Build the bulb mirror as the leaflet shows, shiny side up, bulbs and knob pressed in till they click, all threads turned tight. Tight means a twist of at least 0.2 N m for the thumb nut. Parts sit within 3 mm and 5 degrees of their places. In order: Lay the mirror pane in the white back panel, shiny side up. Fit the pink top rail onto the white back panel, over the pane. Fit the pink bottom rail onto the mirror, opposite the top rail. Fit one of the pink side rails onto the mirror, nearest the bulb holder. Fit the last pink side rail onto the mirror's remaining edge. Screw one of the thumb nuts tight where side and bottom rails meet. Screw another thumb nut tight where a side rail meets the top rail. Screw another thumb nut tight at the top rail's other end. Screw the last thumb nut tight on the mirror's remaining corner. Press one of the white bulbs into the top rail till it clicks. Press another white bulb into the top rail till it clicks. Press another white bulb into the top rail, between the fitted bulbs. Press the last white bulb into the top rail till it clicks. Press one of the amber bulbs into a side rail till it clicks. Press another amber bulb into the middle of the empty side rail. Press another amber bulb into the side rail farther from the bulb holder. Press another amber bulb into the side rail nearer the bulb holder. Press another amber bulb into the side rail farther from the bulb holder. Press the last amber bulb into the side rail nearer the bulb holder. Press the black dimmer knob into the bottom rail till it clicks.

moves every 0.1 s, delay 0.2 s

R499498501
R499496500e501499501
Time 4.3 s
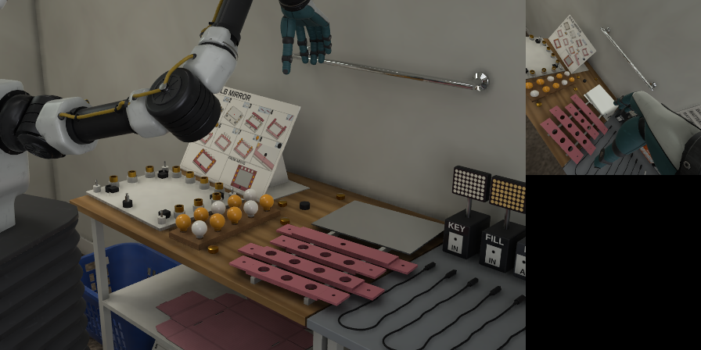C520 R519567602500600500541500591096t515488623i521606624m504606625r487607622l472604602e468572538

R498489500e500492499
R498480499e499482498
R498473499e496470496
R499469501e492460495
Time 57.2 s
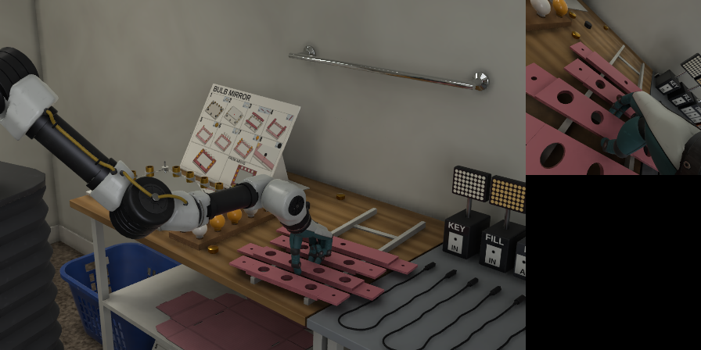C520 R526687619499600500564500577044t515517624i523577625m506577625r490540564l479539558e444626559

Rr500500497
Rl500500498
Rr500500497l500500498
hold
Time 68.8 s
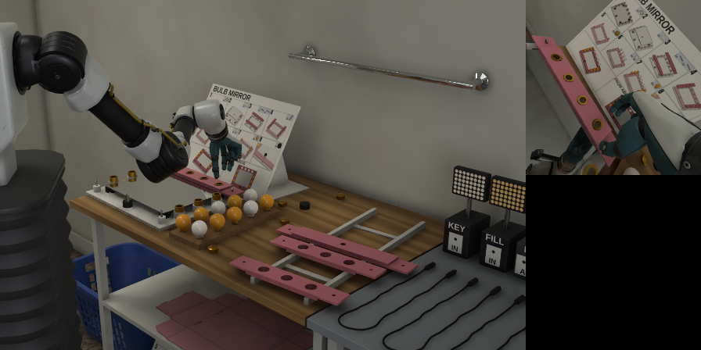C520 R476673740500600500537500593057t515511624i524583625m506583625r490540566l479539559e443629642

B483482422
B483482421
B483482424
B484483427
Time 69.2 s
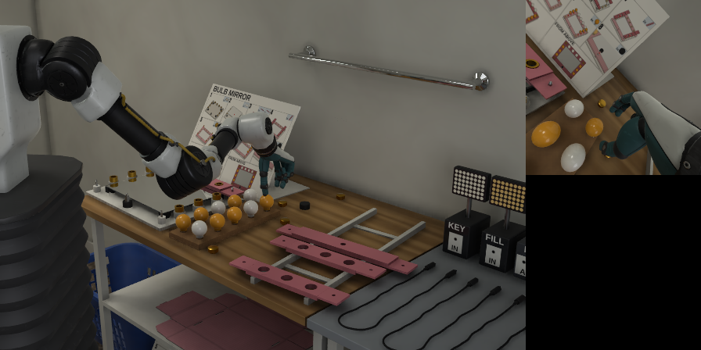C520 R512673703500600500557500582057t515511624i524583625m506583625r490540566l479539559e458629616

B486485435
B488487443
B490488452
B493491465
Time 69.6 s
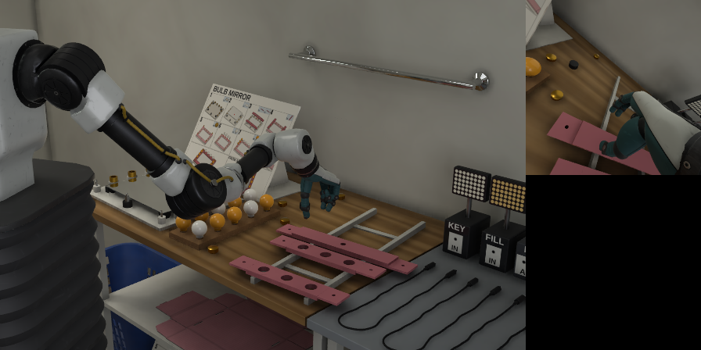C520 R537673663500600500572500569057t515511624i524583625m506583625r490540566l479539559e466629588

B495495478
B498498491
hold
hold
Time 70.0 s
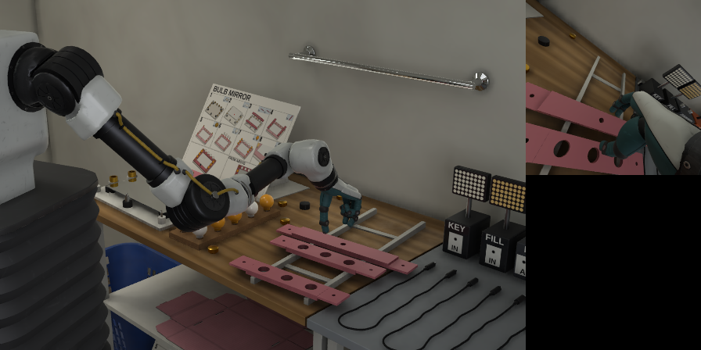C520 R546673643500600500578500562057t515511624i524583625m506583625r490540566l479539559e469629573

hold
hold
hold
hold
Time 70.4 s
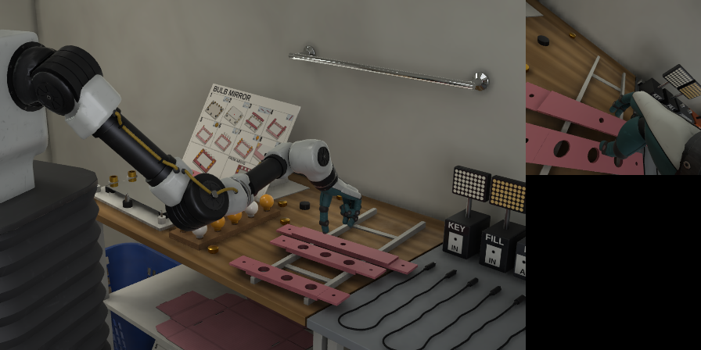C520 R546673644500600500578500562057t515511624i524583625m506583625r490540566l479539559e469629572

hold
R507500511500488500500
R514502520500478500500
R512500517500482499500
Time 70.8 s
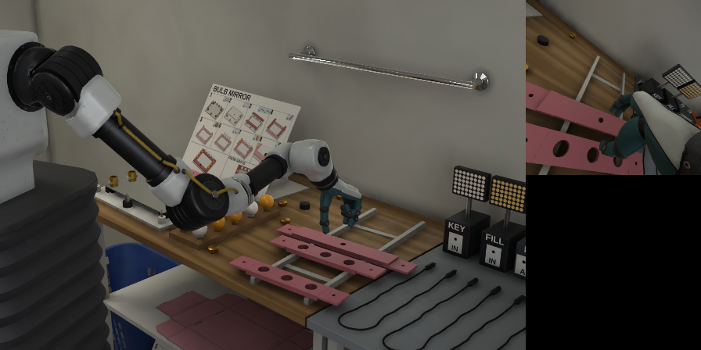C520 R546673644500600500578500563057t515511624i524583625m506583625r490540566l479539559e469629572

hold
hold
hold
hold
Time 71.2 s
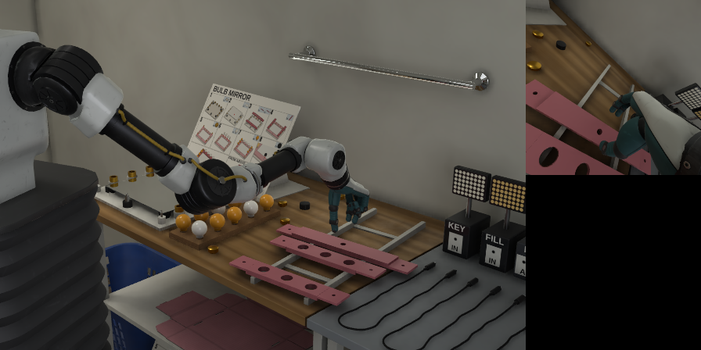C520 R550674649500600500563500577057t515511624i524583625m506583625r490540566l479539559e472624581

hold
hold
hold
hold
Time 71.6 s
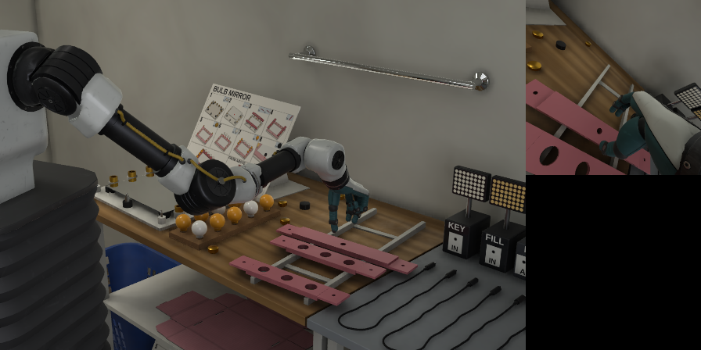C520 R550673649500600500564500577057t515511624i524583625m506583625r490540566l479539559e472624580

R499511499
R499524498500500501500
R498529498
R498523500
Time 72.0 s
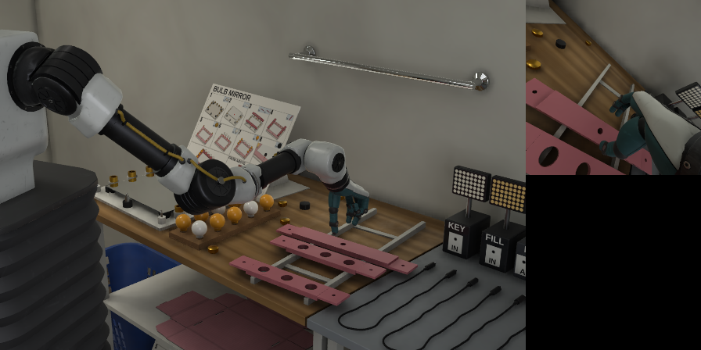C520 R550677649500600500564500577057t515511624i524583625m506583625r490540566l479539559e472624581

R498517500
R499511499
R499504499
hold
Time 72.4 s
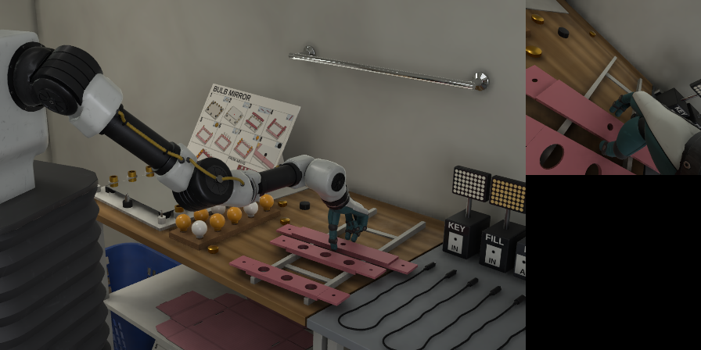C520 R550686649499600500564501577057t515511624i524583625m506583625r490540566l479539559e470624585

R498498500
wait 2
Rt500505500i500495500m500495500
hold
Ri500495500m500495500
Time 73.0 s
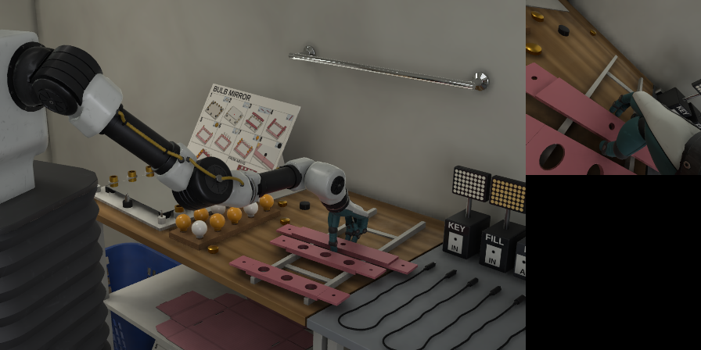C520 R550687649499600500564501577057t515511624i524583625m506583625r490540566l479539559e470624586

Rt500504500i500495500m500495500
Rt500499500i500495500m500495500
Rt500507499i500497499m500497499
Rt501524495i499490498m500490497r500500498l500500498
Rt503541488i498483496m499484494r500500497l501500497
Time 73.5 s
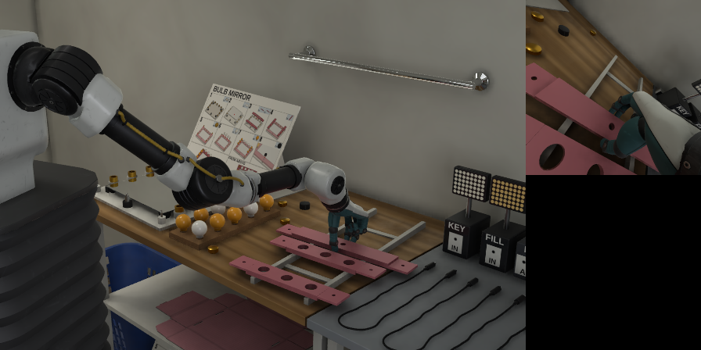C520 R550687649499600500564501577047t515514625i524577626m506577626r490540566l479539559e470624586

Rt504544485i498480495m499480493
Rt504544484i498477494m499478492r500500497l501501497
Rr500500497
Rl500500498
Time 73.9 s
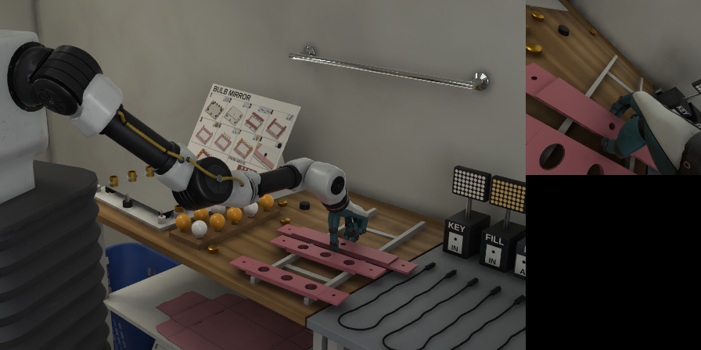C520 R550688649499600500564501577044t515517624i524576625m506576625r490540563l479539556e470624586

Rr500500497l500500498
hold
Rr500501497l500501498
hold
R499496499
Rt505543484r499501499l500501499
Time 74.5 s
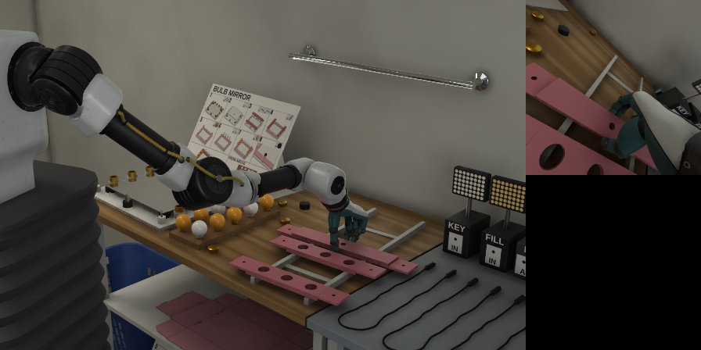C520 R550688649499600500564501577043t515517624i524576625m506576625r491540558l479540553e470624586

hold
hold
R498492500r500501499l500501499
R498484500
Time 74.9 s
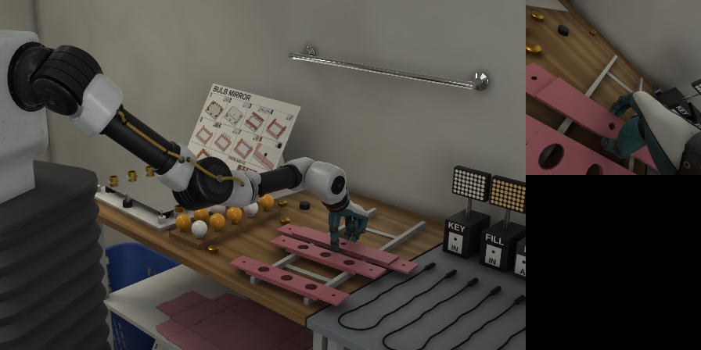C520 R550687649499600500564501577043t515517624i524576625m506576625r490541557l478541552e470624585

R496471500501502500500
R492462500501505500500
R479464501500514500500
R466474504499523500500
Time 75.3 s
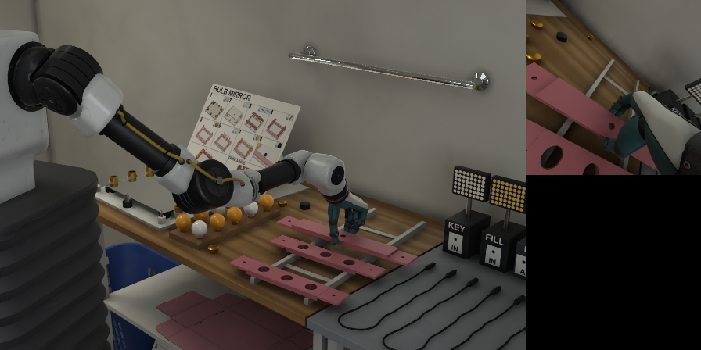C520 R550680649499600500565500576043t515517624i524576625m506576625r490542556l478542551e471625583

R455486506499530500500
R453493507500533500500
R452498507500533500500
R454499506500533500500
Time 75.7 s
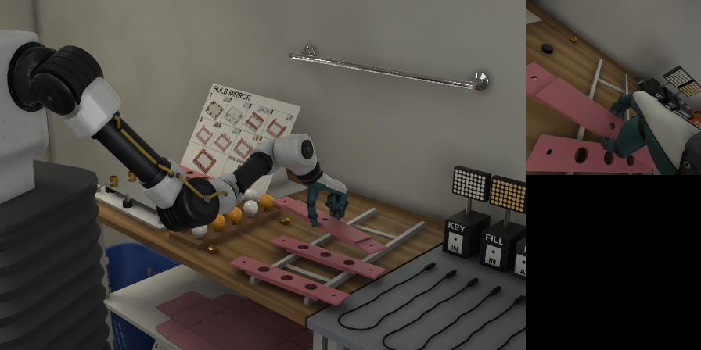C520 R536671650500600500586500551043t515517624i524576625m506576625r490542556l478542551e464632578

R457498506499530501500
R462498505499526501500
R472498504499519500500
R482499503499512500500
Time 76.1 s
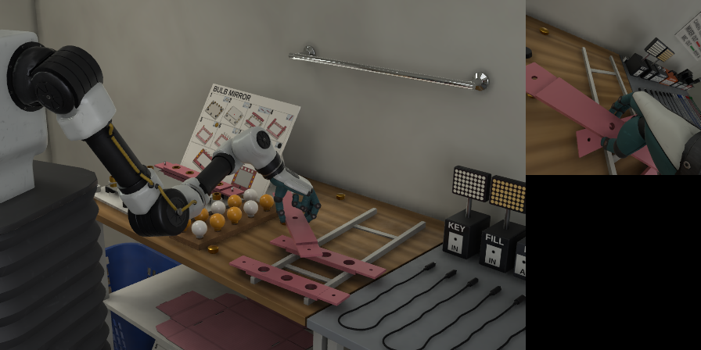C520 R518671653500600501600500507043t515517624i524576625m506576625r490542556l478542551e445640588

R491499501500506500500
hold
hold
hold
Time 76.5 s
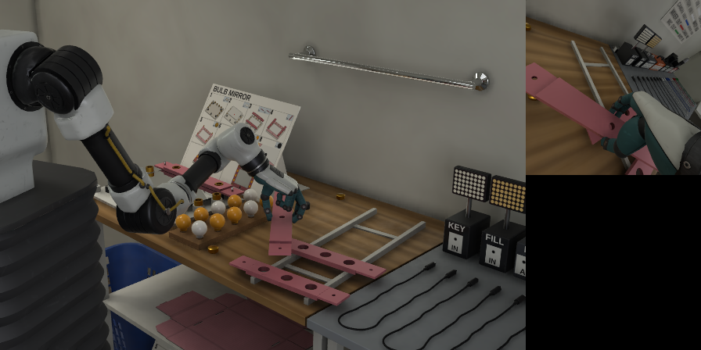C520 R513671653500600501600500495043t515517624i524576625m506576625r490542556l478542551e441641591

hold
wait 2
R499499500
hold
hold
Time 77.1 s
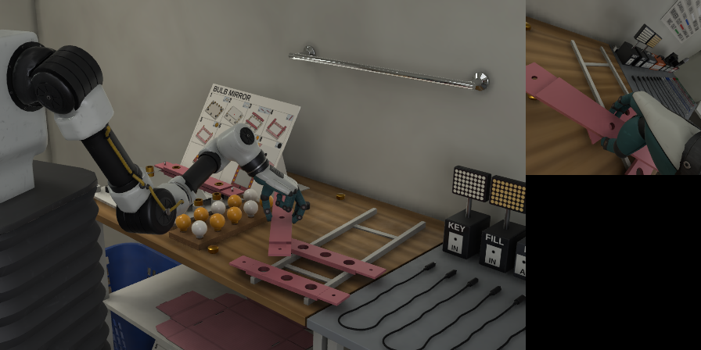C520 R513672653500600500600500495043t515517624i524576625m506576625r490542556l478542551e441641591

R498497500
hold
hold
B499501505
B498502515
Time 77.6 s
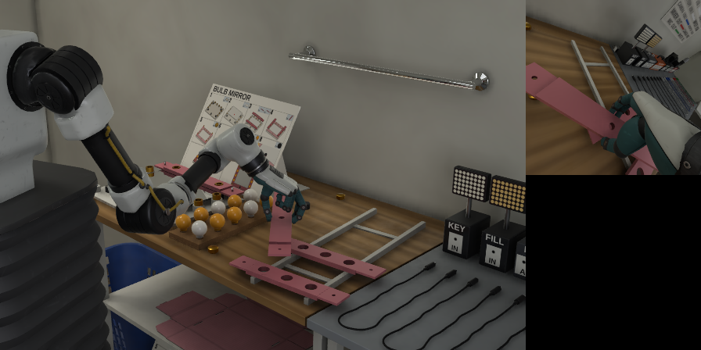C520 R513672654500600500600500495043t515517624i524576625m506576625r490542556l478542551e441641591

B497502527
B496503538
R499498500 B495505548
B494506559
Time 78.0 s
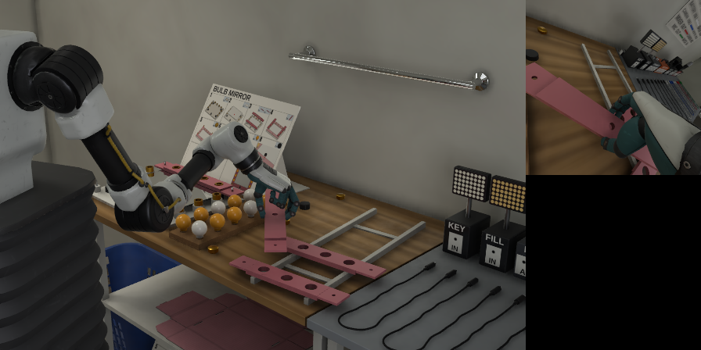C520 R506672663500600501600500502043t515517624i524576625m506576625r490542556l478542551e439641595

B492507567
B491507573
B491508577
B491508580
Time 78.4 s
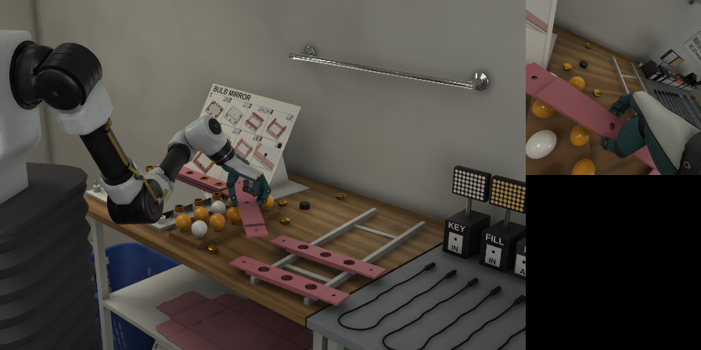C520 R484672685500600500598500521043t515517624i524576625m506576625r490542556l478542551e431641606

B491508582
B491507580
B491507578
B492507573
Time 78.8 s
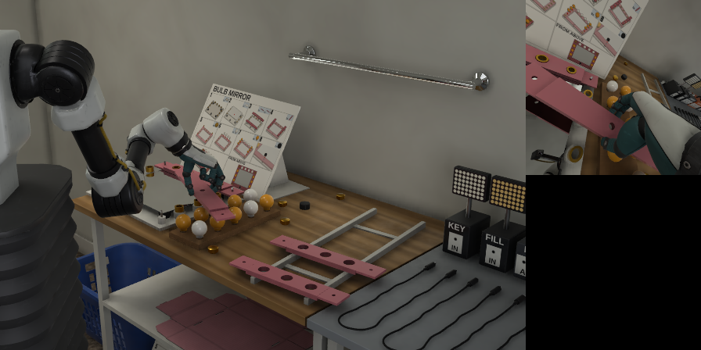C520 R456672704500600500591500541043t515517624i524576625m506576625r490542556l478542551e422641614

B492507567
B493506559
B494505550
B496504540
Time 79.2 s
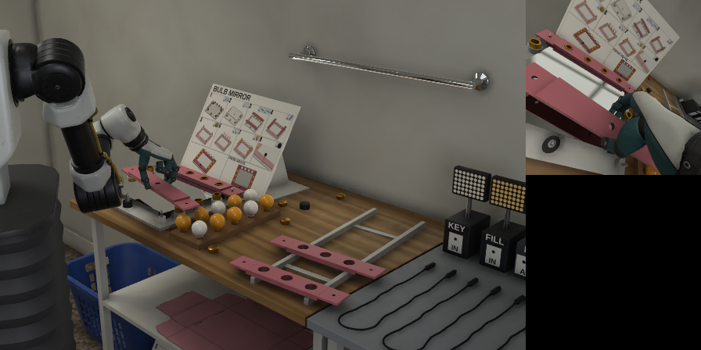C520 R425672717500600500581500559043t515517624i524576625m506576625r490542556l478542551e409641622

B497503528
B498501517
hold
hold
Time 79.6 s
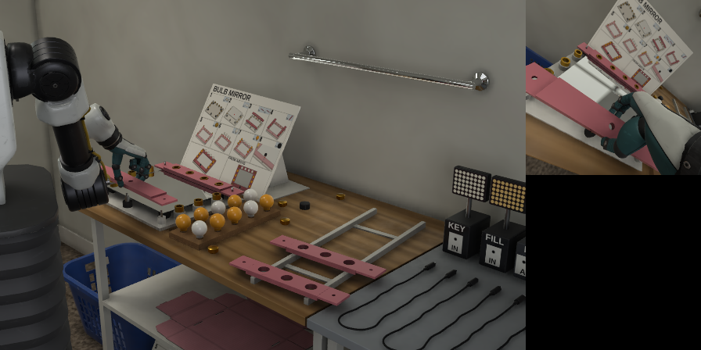C520 R408672721500600500574500567043t515517624i524576625m506576625r490542556l478542551e401641626

hold
hold
hold
R497506500
R496513502
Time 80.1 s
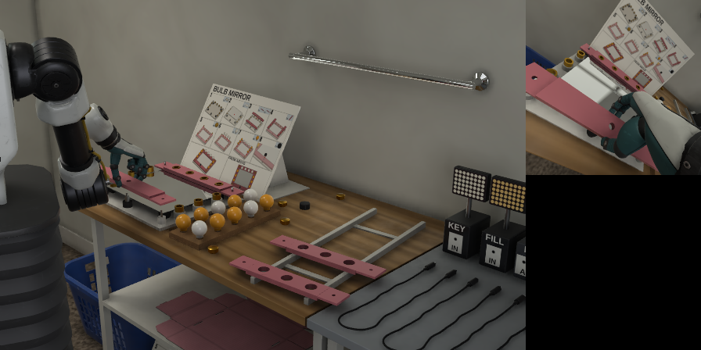C520 R408672721500600500574500567043t515517624i524576625m506576625r490542556l478542551e401641626

R497511501
hold
R499498499500500499500
hold
